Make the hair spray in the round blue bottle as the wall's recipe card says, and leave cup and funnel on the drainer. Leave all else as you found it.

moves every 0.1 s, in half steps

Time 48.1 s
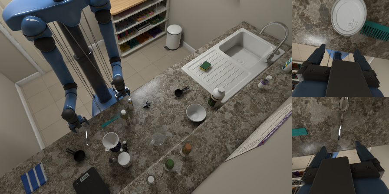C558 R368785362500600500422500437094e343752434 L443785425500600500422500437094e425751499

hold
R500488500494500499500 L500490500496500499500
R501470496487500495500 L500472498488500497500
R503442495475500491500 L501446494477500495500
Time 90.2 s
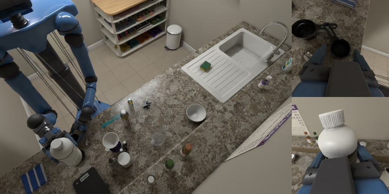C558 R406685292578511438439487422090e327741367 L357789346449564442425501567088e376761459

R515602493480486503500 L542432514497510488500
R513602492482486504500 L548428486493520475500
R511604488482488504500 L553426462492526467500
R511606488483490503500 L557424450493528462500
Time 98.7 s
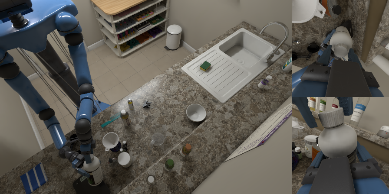C558 R414757285591498458462453420089e314751375 L410739298495587451504451413056e394715400

L500498503496592448500
L499498502495592446500
L499500502493592448500
L499498502493592448500
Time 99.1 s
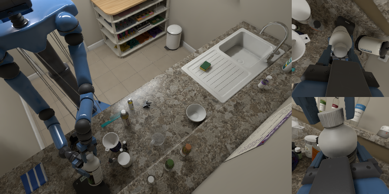C558 R414757285591498458462453420089e314751375 L411740298495587451430462439056e394715400

L499498502493592448500
L499498502496594448500
L500498503496592448500
L499496502493592448500
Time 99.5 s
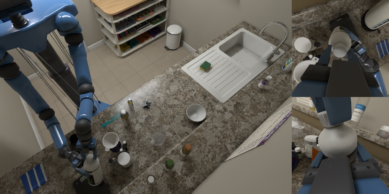C558 R414757285591498458462453420089e314751375 L411739298495587451400496504056e394715399

L498498503493592448500
L499498502495592446500
L499498502495592446500
L499498502493594448500
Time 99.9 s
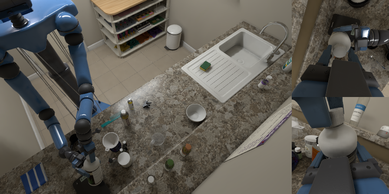C558 R414757285591498458462453420089e314751375 L410739298495587451432533566056e394715400

L499500502495592449500
L500498503495592449500
L499496502493592448500
L499498502493592448500
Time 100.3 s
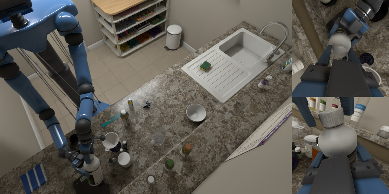C558 R414757285591498458462453420089e314751375 L410739298495587451506549587056e394715400

L498500503494586451500
L500498503495554469500
hold
L499498502501502498500
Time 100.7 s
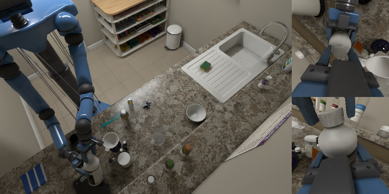C558 R414757285591498458462453420089e314751375 L411740298495587451543546577056e394715400

hold
hold
L499498502500500500494
hold
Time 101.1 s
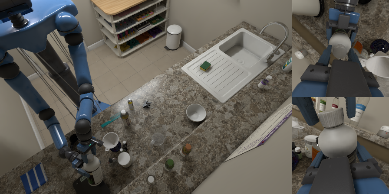C558 R414757285591498458462453420089e314751375 L410740298495587452543546578056e394715399

hold
hold
L500498503498500499494
hold
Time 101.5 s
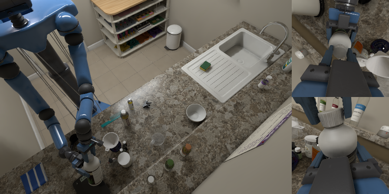C558 R414757285591498458462453420089e314751375 L411740298495587451543546578045e394715400

L499498502500500500494
hold
L498498503500500500494
hold
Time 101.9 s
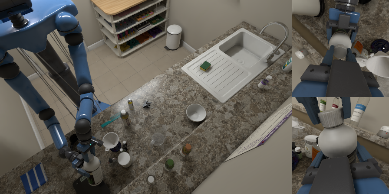C558 R414757285591498458462453421089e314751375 L410739298495587451543546577041e394715400

L499498502500500500494
hold
L500498503
hold
